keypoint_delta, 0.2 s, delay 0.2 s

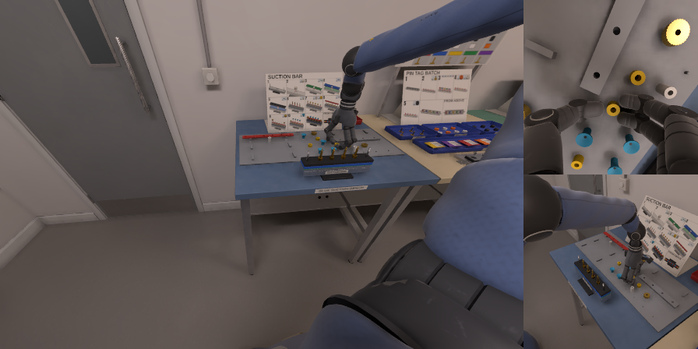R 355 425 749, 1 100 0, 48 -1 -88, 20, tips 0 -22 158, 15 21 160, -15 21 160. Base. Camera 428, 0 63 78, 100 0 0

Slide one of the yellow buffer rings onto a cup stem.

R500501499503500494496500508t500505500i500496500m500495500
